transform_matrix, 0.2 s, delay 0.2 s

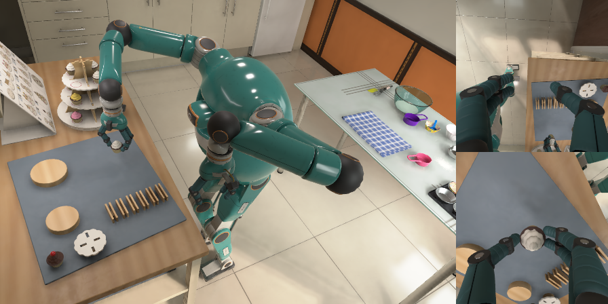R 442 -82 106, 1 0 -100, -81 59 -1, 36, tips 0 -27 145, 12 26 146, -12 27 147. L 294 381 284, 0 1 -100, 100 1 0, 60, tips 0 39 145, 12 -38 147, -12 -38 146. Base. Camera 599 854 981, -41 -60 -69, -88 46 13
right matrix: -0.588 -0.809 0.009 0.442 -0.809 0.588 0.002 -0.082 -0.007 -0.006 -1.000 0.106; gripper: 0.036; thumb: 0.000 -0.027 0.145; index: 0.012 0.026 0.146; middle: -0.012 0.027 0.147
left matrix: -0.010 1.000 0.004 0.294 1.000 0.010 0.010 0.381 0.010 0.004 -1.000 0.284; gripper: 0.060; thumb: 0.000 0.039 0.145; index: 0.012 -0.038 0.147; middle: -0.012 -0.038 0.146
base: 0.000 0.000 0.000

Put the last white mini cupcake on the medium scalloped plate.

right matrix: -0.619 -0.785 0.004 0.463 -0.785 0.619 -0.001 -0.172 -0.002 -0.004 -1.000 0.146; gripper: 0.022; thumb: 0.000 -0.025 0.145; index: 0.012 0.025 0.146; middle: -0.012 0.024 0.146
left index: 0.012 -0.038 0.146
